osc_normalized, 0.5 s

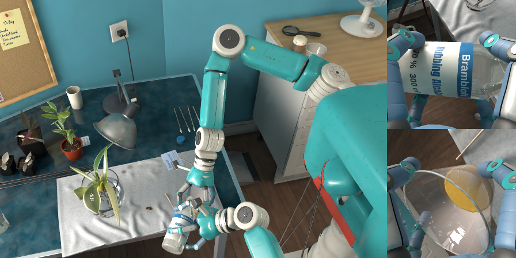R 480 -143 90, 31 44 -84, -92 -8 -38, 84, tips 0 -51 123, 44 0 123, 0 46 123, -45 0 123. L 540 -52 146, 75 -38 -54, 2 -80 59, 79, tips 0 47 123, 45 0 123, 0 -45 123, -40 0 123. Camera 634 452 1052, -17 -68 -72, -97 23 1

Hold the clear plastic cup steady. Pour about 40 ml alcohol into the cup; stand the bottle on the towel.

[0.000, 0.000, 0.000, 0.000, 0.000, 0.000, -0.09, 0.000, 0.000, 0.000, 0.000, 0.000, 0.000, 0.003, 0.000, 0.003, 0.000, 0.000, 0.000, -0.003, 0.000, 0.027, 0.063, -0.034, 0.001, -0.02, 0.000, 0.000, 0.000, 0.000, 0.000, 0.000, 0.000, 0.000, 0.000, 0.000, 0.000, 0.000]
